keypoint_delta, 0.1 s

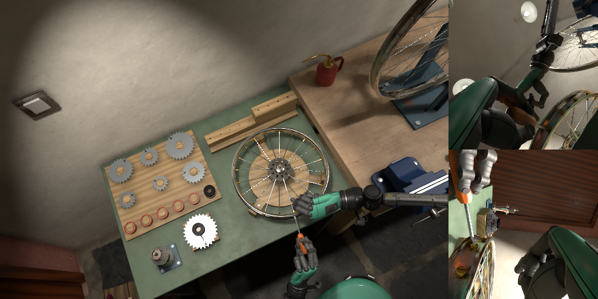R 102 1033 265, -76 42 50, -64 -31 -71, 0, tips 21 44 80, 18 48 124, 6 44 75, -10 40 66, -23 39 60. L 124 1126 150, -18 -22 96, -52 85 9, 11, tips 15 -32 124, 24 -58 125, 6 -58 125, -10 -43 56, -22 -42 51. Base. Camera 1181, -10 91 39, 99 11 0

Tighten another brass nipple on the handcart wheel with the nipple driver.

Rt500500500i500501500m500500500r500500501l500500500 L499499501506491499495510501t503480493i497512496m500507497r500500500l500500500 B500500500
